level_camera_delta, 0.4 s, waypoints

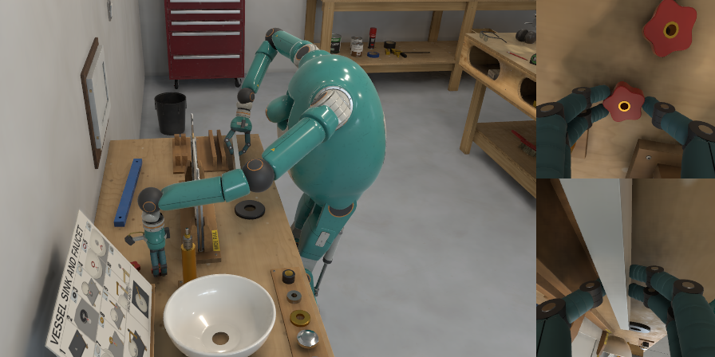R -95 1032 1940, -13 84 -52, 97 23 13, 13, tips 0 -22 144, 12 10 145, -12 8 145. L -292 1038 1215, 1 100 -1, -31 1 95, 34, tips 0 26 145, 12 -24 146, -12 -26 146. Base. Camera 1069, 2 51 86, 100 -3 0

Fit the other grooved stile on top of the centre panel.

R480414390500499500487t500524490i500482491m500479489 L514345533499507506485t500481493i500515496m500516495 B500500500
